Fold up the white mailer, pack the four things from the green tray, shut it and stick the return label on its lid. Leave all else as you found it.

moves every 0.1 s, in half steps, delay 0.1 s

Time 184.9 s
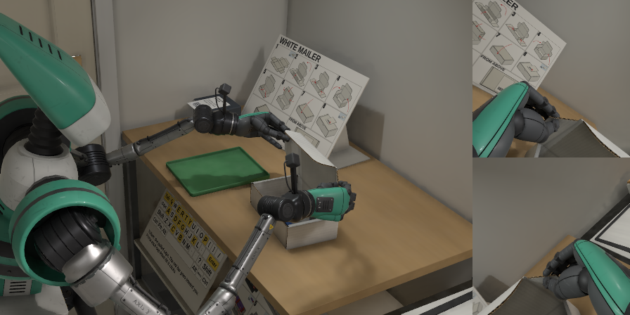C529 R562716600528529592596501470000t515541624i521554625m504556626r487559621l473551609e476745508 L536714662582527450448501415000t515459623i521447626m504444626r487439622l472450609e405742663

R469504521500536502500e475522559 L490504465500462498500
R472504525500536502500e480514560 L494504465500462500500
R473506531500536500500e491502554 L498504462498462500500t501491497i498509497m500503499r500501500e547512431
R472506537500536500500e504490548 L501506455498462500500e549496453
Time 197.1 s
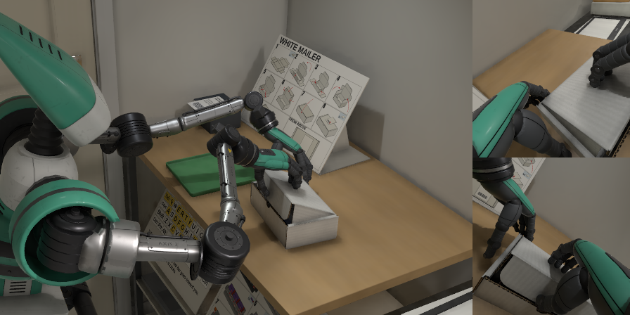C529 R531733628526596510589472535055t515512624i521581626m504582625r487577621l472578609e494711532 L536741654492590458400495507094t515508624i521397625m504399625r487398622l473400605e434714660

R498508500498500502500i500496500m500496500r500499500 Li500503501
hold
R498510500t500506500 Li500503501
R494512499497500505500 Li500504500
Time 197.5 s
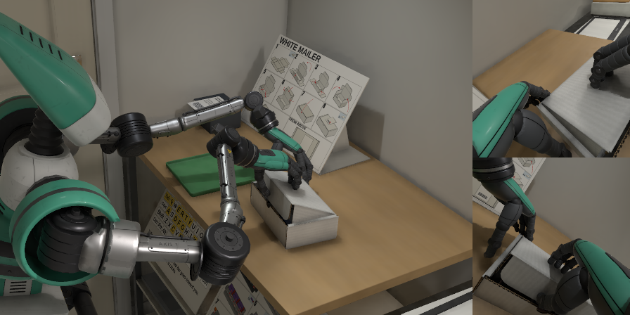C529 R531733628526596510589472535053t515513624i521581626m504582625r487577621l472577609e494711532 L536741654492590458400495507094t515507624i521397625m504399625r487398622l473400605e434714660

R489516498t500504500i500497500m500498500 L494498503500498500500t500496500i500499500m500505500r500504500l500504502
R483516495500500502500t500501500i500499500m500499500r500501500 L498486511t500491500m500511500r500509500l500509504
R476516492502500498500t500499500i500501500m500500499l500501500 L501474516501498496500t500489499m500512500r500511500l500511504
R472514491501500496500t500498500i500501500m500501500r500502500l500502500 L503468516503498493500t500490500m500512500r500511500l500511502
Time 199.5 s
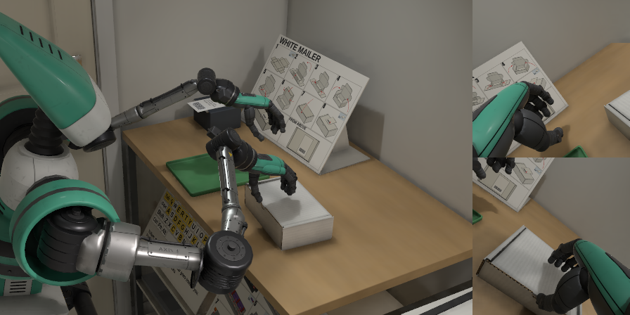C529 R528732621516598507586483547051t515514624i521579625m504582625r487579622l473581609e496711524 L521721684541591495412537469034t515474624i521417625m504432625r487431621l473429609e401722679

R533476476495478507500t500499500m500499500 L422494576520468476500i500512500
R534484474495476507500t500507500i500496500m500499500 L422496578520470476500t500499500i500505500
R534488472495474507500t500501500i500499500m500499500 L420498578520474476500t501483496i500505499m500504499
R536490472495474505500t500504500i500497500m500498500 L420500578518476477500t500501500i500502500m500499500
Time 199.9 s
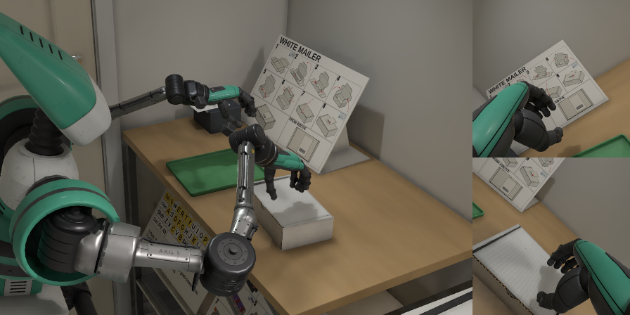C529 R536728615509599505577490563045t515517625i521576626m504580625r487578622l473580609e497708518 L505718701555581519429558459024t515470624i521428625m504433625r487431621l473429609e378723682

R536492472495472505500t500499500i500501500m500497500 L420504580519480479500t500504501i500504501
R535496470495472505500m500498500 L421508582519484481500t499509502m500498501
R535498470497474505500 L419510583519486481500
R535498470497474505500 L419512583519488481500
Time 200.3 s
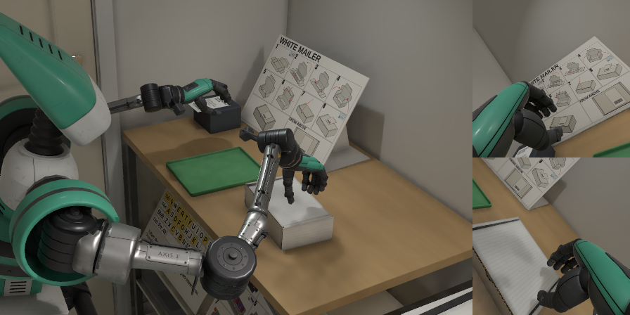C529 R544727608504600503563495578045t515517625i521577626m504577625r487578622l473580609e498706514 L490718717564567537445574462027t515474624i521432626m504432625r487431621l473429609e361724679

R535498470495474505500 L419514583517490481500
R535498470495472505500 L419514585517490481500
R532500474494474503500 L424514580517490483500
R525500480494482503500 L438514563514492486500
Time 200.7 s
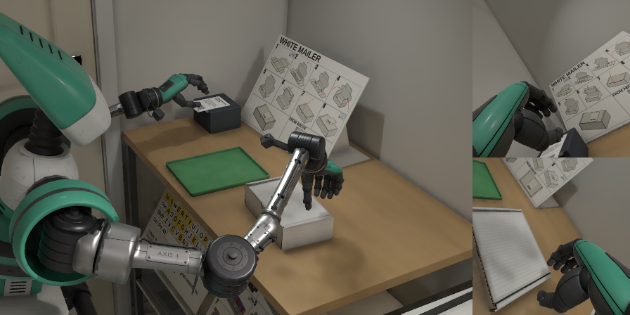C529 R552726602499600500545501589045t515517625i521577626m504577625r487578622l473580609e498704514 L474718734570552549458585470027t515474624i521432626m504432625r487431621l473429609e353734670

R514500487496488503500 L457512544509494490500
R505500493 L477508522
hold
hold
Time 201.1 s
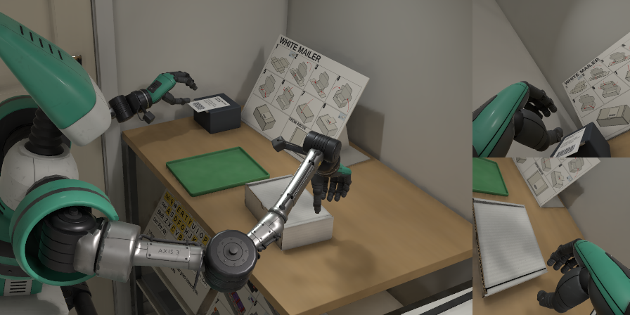C529 R554726600498600498540502591045t515517625i521577626m504577625r487578622l473580609e498703515 L469719739571547553462588472027t515474624i521432626m504432625r487431621l473429609e352737667

hold
L496504503
hold
L497504505
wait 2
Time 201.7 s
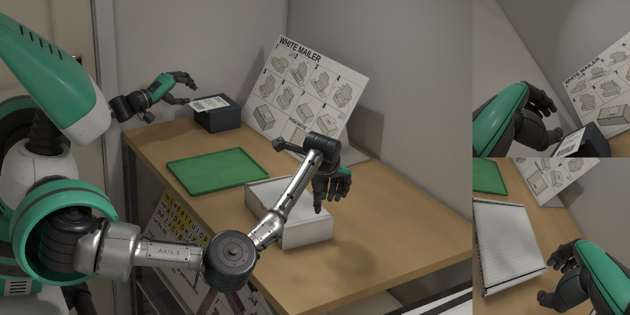C529 R554726600498600498541502591045t515517625i521577626m504577625r487578622l473580609e498703515 L469720740571547553462588472027t515474624i521432626m504432625r487431621l473429609e352737667

L493516507
L488528514502500498500
L481542521
L478552528502500498500
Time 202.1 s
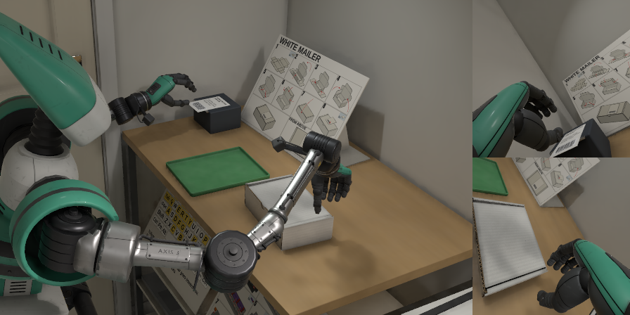C529 R554726600498600498541502591045t515517625i521577626m504577625r487578622l473580609e498703515 L468722741571547553463589472027t515474624i521432626m504432625r487431621l473429609e353739666

L479556530501500496500
L485556531501500496500t500499500i500502500m500501500r500502500l500502500
L505544532
L525532530m500501500
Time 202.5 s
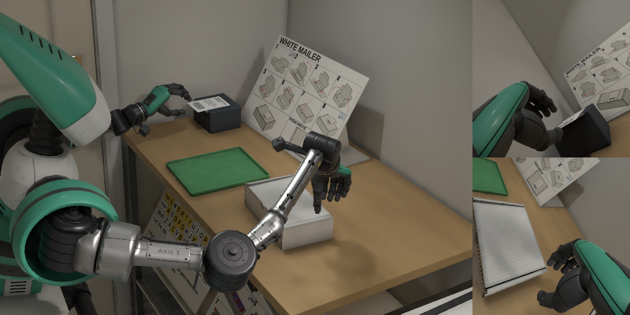C529 R554726600498600498541502591045t515517625i521577626m504577625r487578622l473580609e498703515 L464733747572544553465590473026t515474624i521432626m504432625r487432621l473430609e356743663

L531516525
L525506518
L514502510
hold
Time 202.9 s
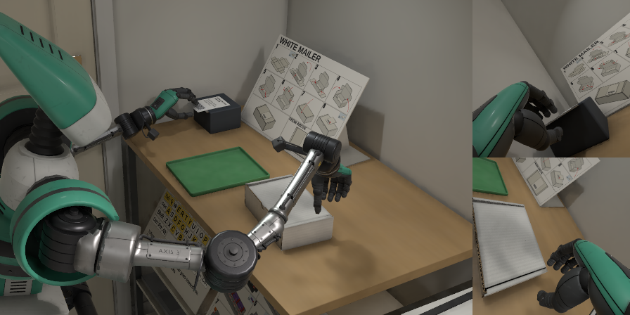C529 R554726600498600498541503591045t515517625i521577626m504577625r487578622l473580609e498703515 L470737753572544554465590474024t515473624i521434626m504433625r487433621l473431609e364744666

L496502501
Lt500497500i500505500m500503500r500502500l500502500
Lt500495500i500507500m500505500r500505500l500505500
Lt500495500i500507499m500505500
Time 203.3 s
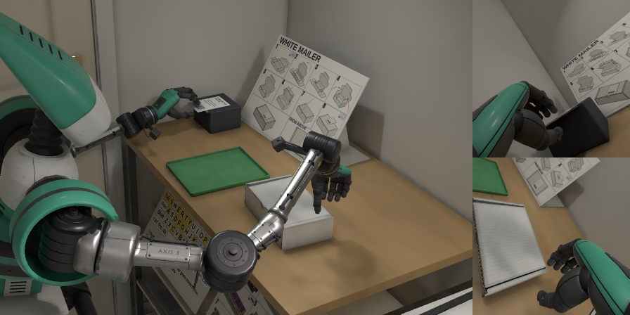C529 R554726600498600498541502591045t515517625i521577626m504577625r487578622l473580609e498703515 L471737753572544554465590474023t515473624i521435626m504434625r487434621l473431609e364744666

Lt500495500i500508499m500505500r500505500l500505500
Lt500495500i500506500m500505500r500505500l500504500
Lt500495500i500505500m500506500r500505500l500504500
Lt500495500i501500500m500506500r500505500l500504500
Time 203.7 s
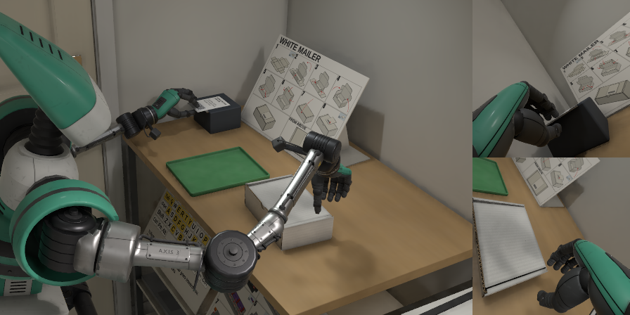C529 R554726600498600498541502591045t515517625i521577626m504577625r487578622l473580609e498703515 L471737753572544554465590474009t515466625i521444626m504441626r487440622l473438609e364744666

Lt500495500m500506500r500505500l500504500
L496502501t500495500m500503500r500505500l500504500
L493496497t500495500m500501499r500504500l500505500
L490486491t500496498i499504499m500503498r500505500l500507500
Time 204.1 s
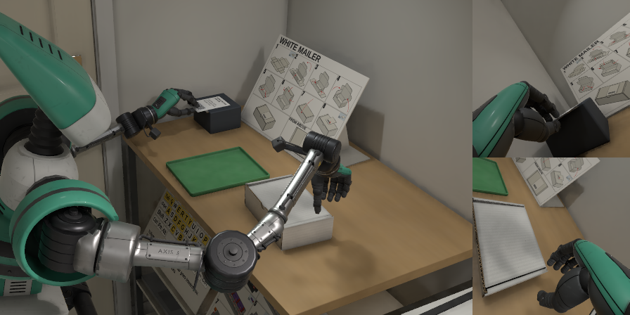C529 R554726600498600498541502591045t515517625i521577626m504577625r487578622l473580609e498703515 L471737753572544554465590474002t515461625i522444626m504445627r487447622l473443609e364743666

L492472479501500496500t501492496i499506498m500504497r501502499
L493460471505500493500m500504498r501503499
L499458470507500493500t501492497i500505498l500502500
L505460471505500493500t501493498r499500500
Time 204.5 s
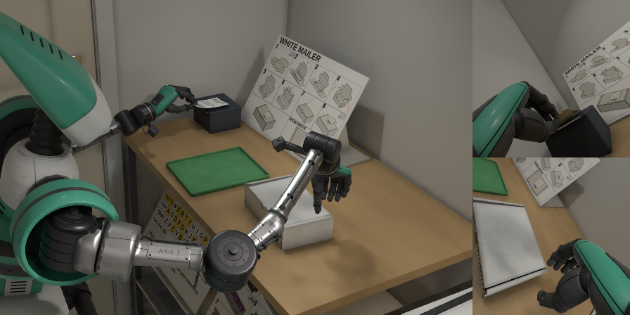C529 R554726600498600498541502591045t515517625i521577626m504577625r487578622l473580609e498703515 L470730748573541555467591476000t515459623i521446625m504447625r488450621l473449609e362745663

L508462472505500491500i500504499m500503500
L506464475505500491500r500501500
L501478484r501501500
L499494494502500498500
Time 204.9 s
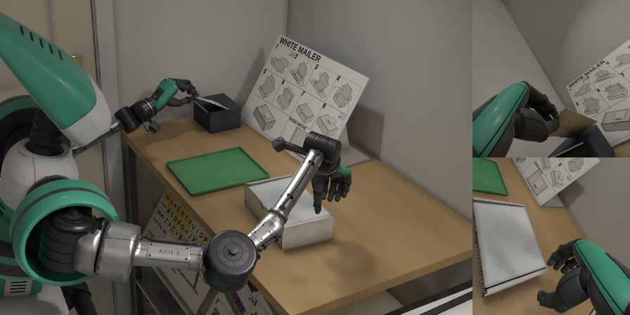C529 R554726600498600498541503591045t515517625i521577626m504577625r487578622l473580609e498703515 L472722743575535556472594479000t515459624i521447625m504447626r487450621l473450609e363747661

hold
hold
hold
hold
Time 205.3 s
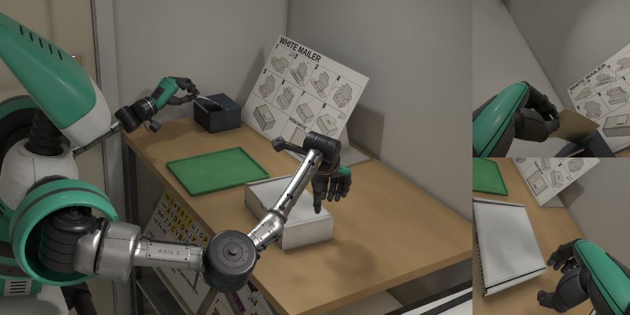C529 R554726600498600498541502591045t515517625i521577626m504577625r487578622l473580609e498703515 L472721742575534557473594479000t515459624i521447625m504448626r488451621l473450609e363748661

hold
L498500500
Lm501503498
hold
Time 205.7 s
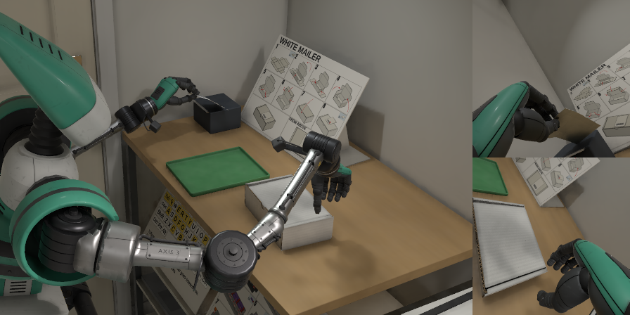C529 R554726600498600498541502591045t515517625i521577626m504577625r487578622l473580609e498703515 L472720742575534557473594479000t515459624i521447625m504448626r488451621l473450609e363748661

hold
L496488501
L495472495
L504468475498498502500
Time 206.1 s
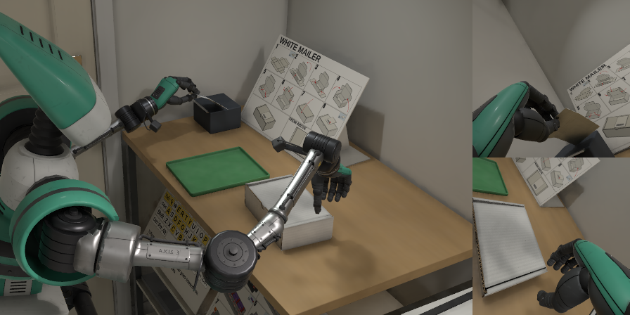C529 R554726600498600498541503591045t515517625i521577626m504577625r487578622l473580609e498703515 L472718742575534557473594479000t515459624i521447625m504448625r488451621l473450609e362747662

L515472455495496505500
L528478428493494507500e517510493
L538484410491492510500
L541488404491490510500
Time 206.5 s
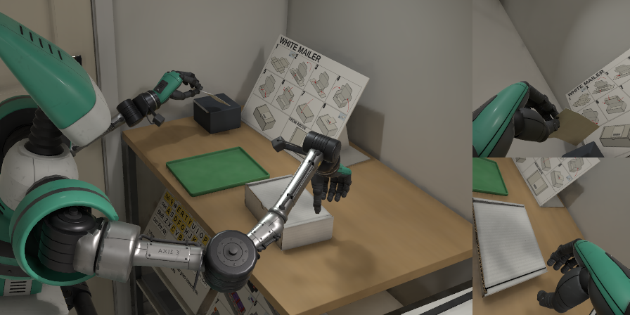C529 R554726600498600498541503591045t515517625i521577626m504577625r487578622l473580609e498703515 L477713729571540558470592475000t515459624i521447625m504448625r488451621l473450609e364748660

L543494404491490510500t500494498i499505498
L543496404489492510500e568524482
L543496404489492510500e574518483
L542498402491492510500e583518476
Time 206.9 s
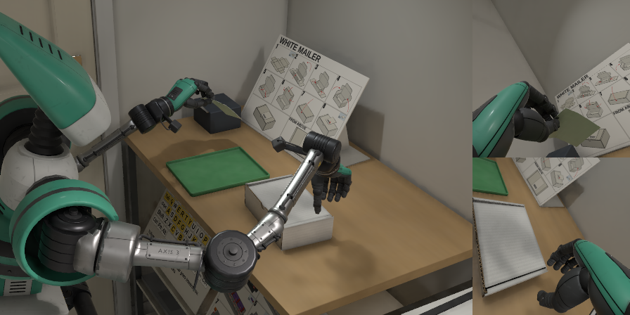C529 R554726600498600498541503591045t515517625i521577626m504577625r487578622l473580609e498703515 L486711708564549559465587465000t515459624i521447625m504448625r488451621l473450609e375754655

L542496402493492509500e590516469
L543498404493494507500e589514463
L543500404495496505500e586510457
L541500404
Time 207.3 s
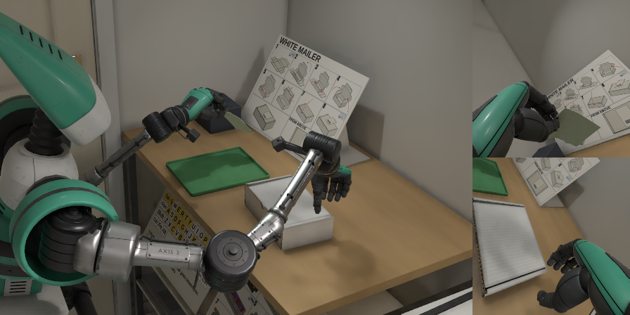C529 R554726600498600498541502591045t515517625i521577626m504577625r487578622l473580609e498703515 L496710687557555560463583459000t515459624i521447625m504448625r488451621l473450609e391757648

L541500404
L541502404502502498500e562500457
L541502404503504495500e554490483
L539504404507506493500e547482504
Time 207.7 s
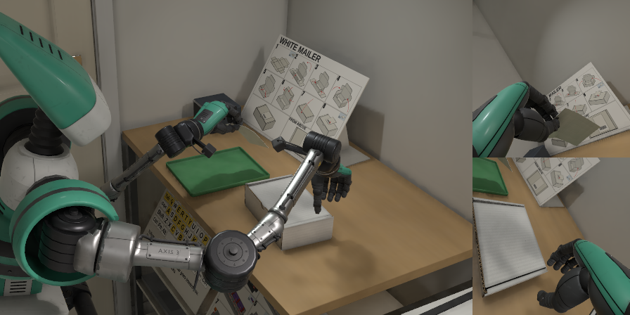C529 R554726600498600498541503591045t515517625i521577626m504577625r487578622l473580609e498703515 L504710668557555560463583459000t515459624i521447625m504448625r488451621l473450609e400758641

L539506406509510490500e541482503
L537508407512514486500e535490488
L537508405515516481500e533488492
L537510405517518481500i500504499m500504498e536484500
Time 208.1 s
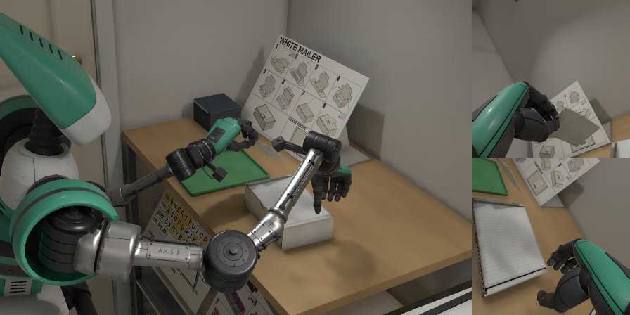C529 R554726600498600498541503591045t515517625i521577626m504577625r487578622l473580609e498703515 L515710644567545560468589469000t515459624i521447625m504448625r488451621l473450609e407756641

L539512408517518481500e539484489
L540522410515516483500e540490473
L536528413514514486500e541492465
L527532433509510490500
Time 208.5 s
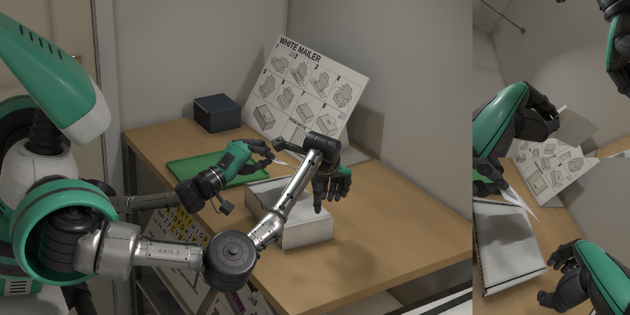C529 R554726600498600498541503591045t515517625i521577626m504577625r487578622l473580609e498703515 L525713623578527556478596484000t515459624i521447626m504448625r488451621l473450609e413754638

L517532459
L507522481
hold
hold
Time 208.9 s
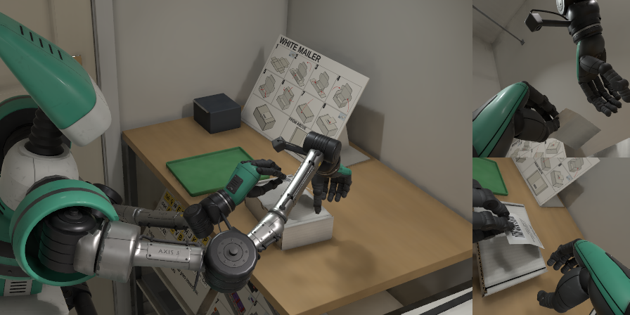C529 R554726600498600498541502591045t515517625i521577626m504577625r487578622l473580609e498703515 L529718615581523554481597487000t515459624i521447626m504448625r488451621l473450609e415754635

hold
hold
hold
L497500505
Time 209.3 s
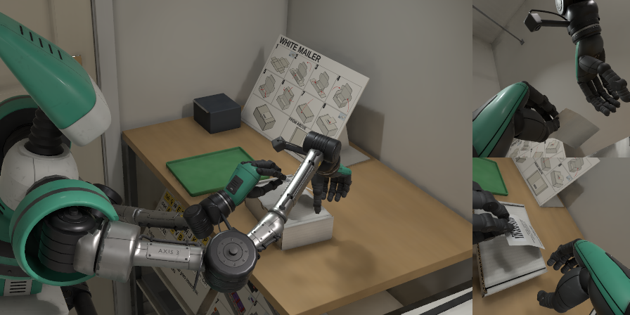C529 R554726600498600498541502591045t515517625i521577626m504577625r487578622l473580609e498703515 L529718615581524554480597487000t515459624i521447626m504448625r488451621l473450609e415754635

hold
hold
hold
L496520503
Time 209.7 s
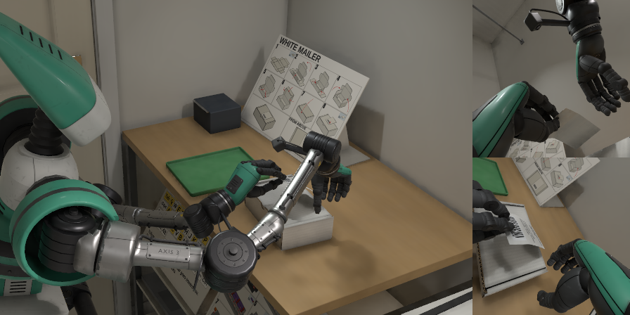C529 R554726600498600498541502591045t515517625i521577626m504577625r487578622l473580609e498703515 L529718615581524554480597487000t515459624i521447626m504448625r488451621l473450609e415754635

L494538503
L490546502
L488544498
L489536498
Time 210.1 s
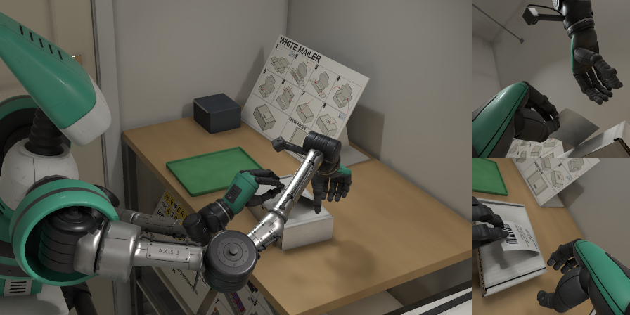C529 R554726600498600498541503591045t515517625i521577626m504577625r487578622l473580609e498703515 L528727615581524554480597487000t515459624i521447626m504448625r488451621l473450609e412755635

L492524499
L494514499
hold
hold
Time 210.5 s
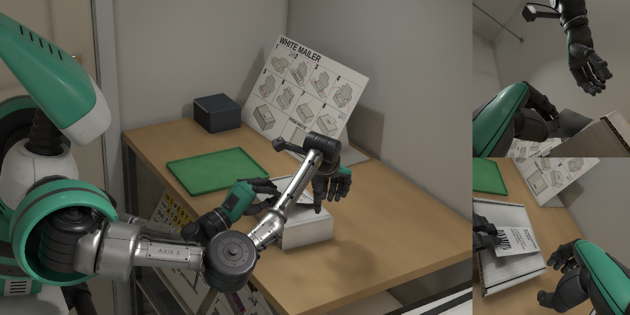C529 R554726600498600498541502591045t515517625i521577626m504577625r487578622l473580609e498703515 L527730614581524554480597487000t515459624i521447626m504448625r488451621l473450609e411756635

L496500503
R494500503
R488500514498498500500 L496502503500502500500
R482500525
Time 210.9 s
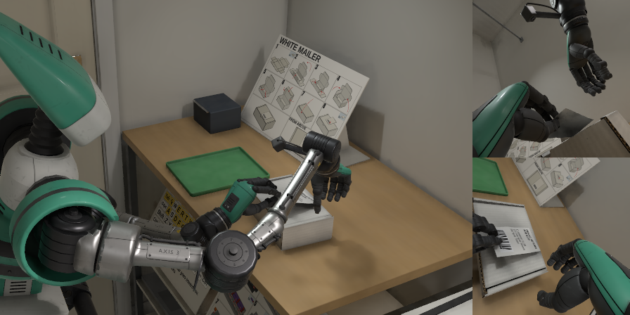C529 R553726601498600498540503592045t515517625i521577626m504577625r487578622l473580609e498703516 L527730614581524554480597487000t515459624i521447626m504448625r488451621l473450609e411756636

R474500541496498501500 L496502503500502500500
R466502552494498503500e500488536 L498502502500504500500
R463504557494498503500e498486539
R465508555494498501500 L497502505500502500500
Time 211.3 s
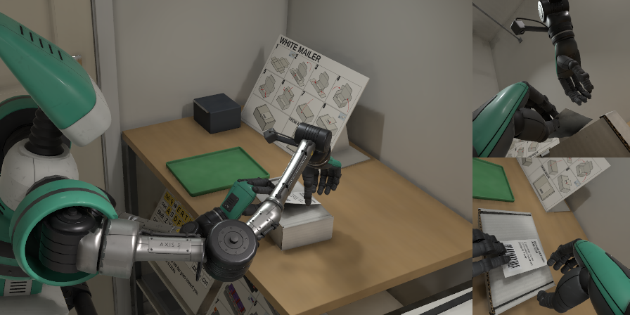C529 R547727611496600494539507592045t515517625i521577626m504577625r487578622l473580609e498701524 L527730615582524552480597488000t515459624i521447626m504448625r488451621l473450609e410756636

R471522543496498501500 L496502503500504500500
R480540528
R490544512498500500500
R495540505
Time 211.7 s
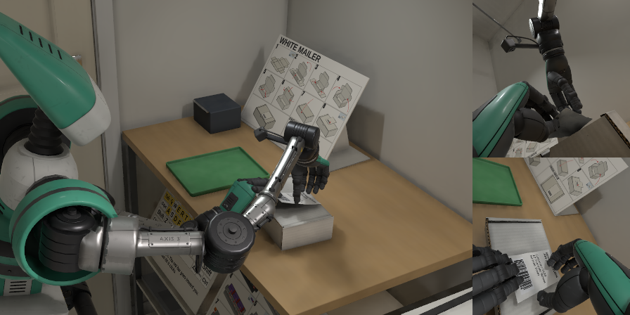C529 R544732617496600492538509592045t515517625i521577626m504577625r487578622l473580609e497702529 L527730615583524551479597488000t515459624i521447626m504448625r488451621l473450609e410756637

R496538503
R496534501
R498526498
Rm499502501
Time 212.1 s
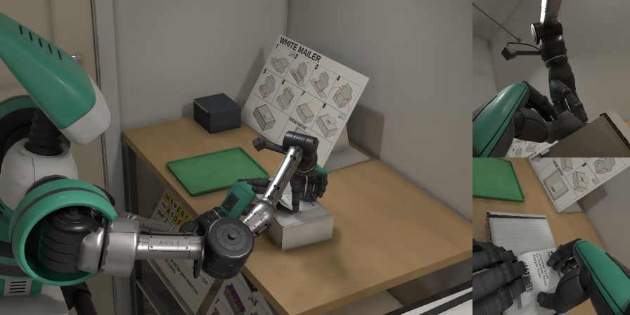C529 R543737617496600493538508592046t514515624i521576625m504575625r487578622l473580609e496705528 L527731615583524550479597488000t515461624i521448625m504448625r488451621l473450609e410756637

Rt501502500m499503501
Ri500502500
Rm500504501 L498502502
Rt502503500
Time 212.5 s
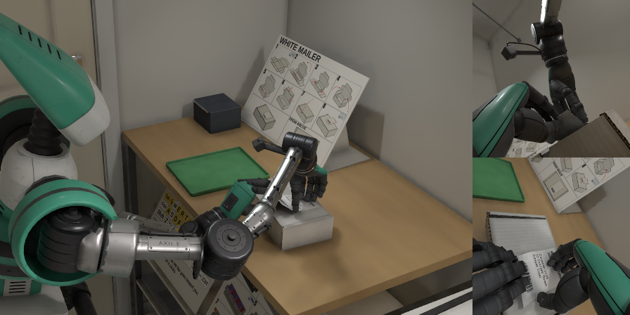C529 R543738618496600493538508592046t514515624i521576625m504575624r487578622l473580609e496706528 L527731615583524550479597488000t515461624i521448625m504448625r488451621l473450609e410756637

Rm500504502
Rt502503500i501502501m499505502
Rt502504500 L498502502
hold
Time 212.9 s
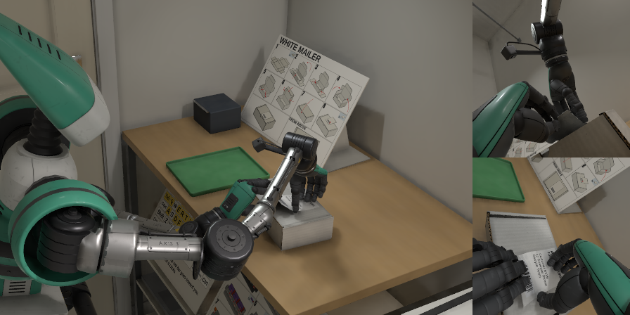C529 R543738617497600493538508592046t515516625i521576625m504576625r487578622l473580609e496706528 L527731615583524550479597488000t515461624i521448625m504448625r488451621l473450609e410756637

Rm500505502
Ri500503500m500505502
Rm500506502 Li500502499m500503498
Rt502503499 Lt501496499i500501500m500502499
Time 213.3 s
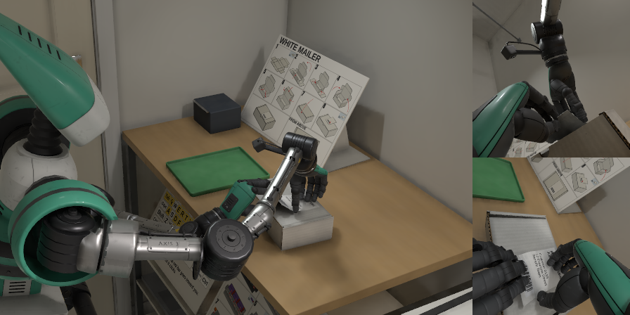C529 R543738617497600493538508592045t515516625i521577625m504576625r487578622l473580609e496706528 L527731615583524550479597488000t515461624i521448625m504448625r488451621l473450609e410756637

Ri500503501 Lt500501500i500499500m501500500
Rm500506503 Lm500499500r500499500l500499500
Lt500502500i500498500m500498500r500498500l500498500
Rm500507503 Lt500502500i500497500m500497500r500497500l500497500
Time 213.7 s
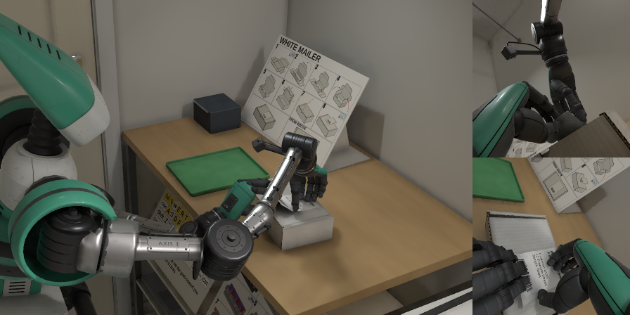C529 R543737617497600493538507592043t516519624i521577626m504577625r487578622l473580609e496706528 L527731615583524550480597488001t515464625i521447625m504447625r488450621l473450609e410756637

Lt500503500i500496500m500496500r500496500l500496500
Rt500500501 Lt500506499i500492500m500492500r500492500l500489500
Rt500499501 Lt500506499r500491500l499489500
Lt500506499r500492500l500493500
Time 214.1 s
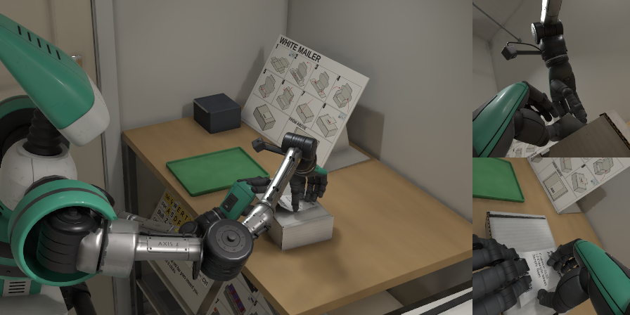C529 R543737617497600493538507592043t516519624i521577626m504577625r487578622l473580609e496706528 L527731615583524551480597488012t515468624i521441625m504440625r488444621l473442609e410756637

Rt500498500 Ll500496500
Rt499499500i500504500 L494502501t501502500
Rm500507502 L483500497t501500500
Rt499499500 L476498492r499500500
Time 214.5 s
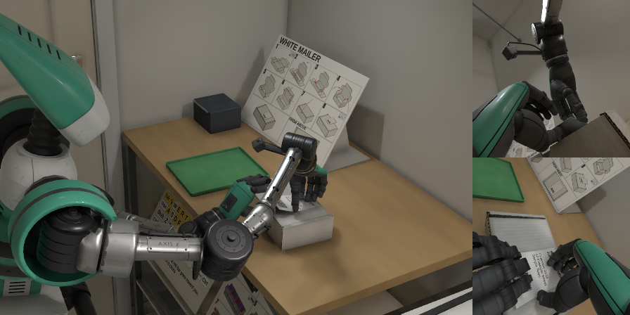C529 R543738617497600493538507592044t516517624i521577626m504576625r487578622l473580609e496706528 L526731615583524551479597488021t515474624i521439625m504438625r488438621l473436609e409756637

Rm499508502 L472496489t499495500
L469498487t499493499
Rm499510503 L469500487t499494499i500497500m500498500r500498500l500498500
L458492503498502500500t498500498i500492500m500492500r500492500l500492500
